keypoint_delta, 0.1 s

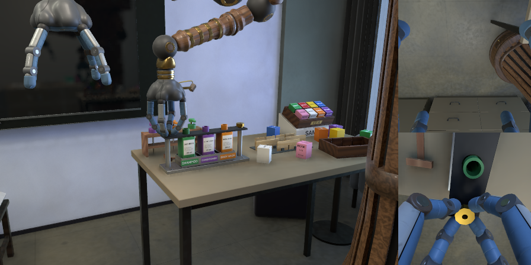R -114 269 1141, 0 100 0, -19 0 -98, 24, tips 0 -21 178, 22 -1 178, 0 22 178, -22 0 178. L -317 58 807, 0 100 0, 34 0 94, 195, tips 0 110 179, 110 0 179, 0 -110 179, -110 0 179. Base. Camera 418, 0 24 97, 100 0 0

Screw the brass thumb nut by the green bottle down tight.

R499500499510499480491499520t500514492i479501488m499479488r521500488 L500500500499500499499500499 B500500500
